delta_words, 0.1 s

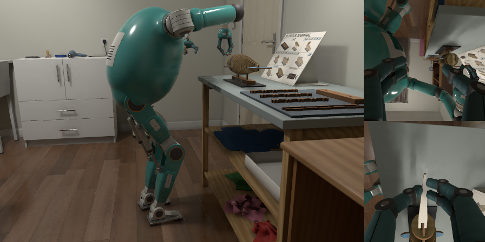R 273 64 2016, 6 100 1, 97 -6 24, 3, tips 0 -11 145, 12 10 146, -12 9 146. L 55 60 2193, 14 47 -87, 99 -1 15, 60, tips 0 39 146, 12 -38 147, -12 -38 146. Base. Camera 1017, 0 24 97, 100 1 0

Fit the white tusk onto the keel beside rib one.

R right 4 down 26 near 1 tipaway 0 close 3t500510496i500494497m500491496 L right 0 open 1t500501500i500500500m500500500 B500500500
